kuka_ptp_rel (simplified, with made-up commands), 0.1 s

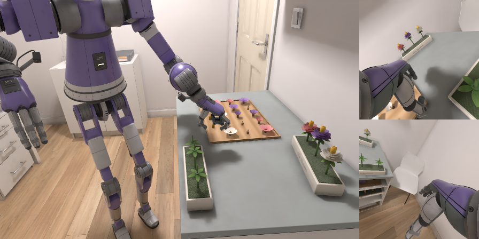R joints 2 96 -2 136 49 -54 63, 379 -302 273, 0 0 -100, 100 0 0, 96, tips 15 -12 123, 21 106 124, 4 106 125, -13 107 122. L joints 26 29 -28 105 -2 -85 67, 459 245 84, 0 -1 -100, -80 -60 0, 32, tips 16 -15 108, 16 -79 109, 7 -43 74, -10 -40 66. Torso joints 507. Base. Camera 994 -301 542, -72 52 -47, 61 79 -6

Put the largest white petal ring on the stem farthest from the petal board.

R: PTP_REL {A1 0.25, A2 0.03, A3 -0.23, A4 -0.02, A5 0.04, A6 0.05, A7 -0.03}
L: PTP_REL {A1 -0.70, A2 1.08, A3 1.24, A4 -1.66, A5 0.02, A6 0.64, A7 2.45}
L: GRIP(33.1)
